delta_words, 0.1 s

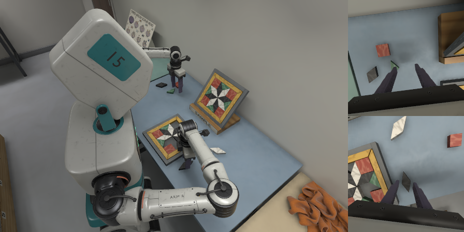R 42 879 499, 0 100 0, 17 0 -99, 48. L 2 857 1031, 3 100 1, 59 -1 -81, 63. Camera 927, -2 74 67, 100 2 0

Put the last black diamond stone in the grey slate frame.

R right 0 L right 8 down 1 away 57 tipleft 1
